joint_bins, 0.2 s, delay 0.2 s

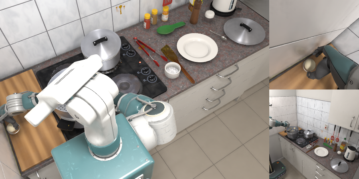R joints 66 -9 -90 57 45 -48 51, 569 284 70, -7 13 -99, 87 50 0, 67, tips 15 6 124, 24 88 125, 6 88 125, -10 40 66, -22 39 59. Torso joints 884. Base. Camera -178 56 1084, 49 -30 -82, -52 -85 -1

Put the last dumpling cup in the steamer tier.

124 125 128 120 129 133 124 179 128 128 128 128 128 128 128 128 128 128 128 128 128 128 128 128 128 128 128
